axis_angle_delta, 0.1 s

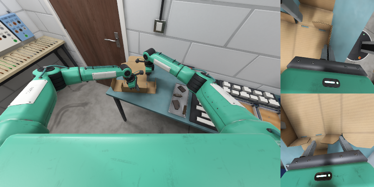R 717 -67 68, -1 0 -100, 100 -4 -1, 81. L 584 17 54, -3 -39 -92, -100 5 1, 3. Base. Head 0 56. Camera 127 0 670, 56 0 -83, 0 -100 0

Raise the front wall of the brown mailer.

right position: -1.9 0.2 0.9; rotation: 0.12 0.99 0.00 4.1; gripper: 7.9
left position: 0.3 0.0 -0.3; rotation: 0.02 -0.41 0.91 1.6; gripper: 0.0
base: 0.0 0.0 0.0
head: -0.1 0.1
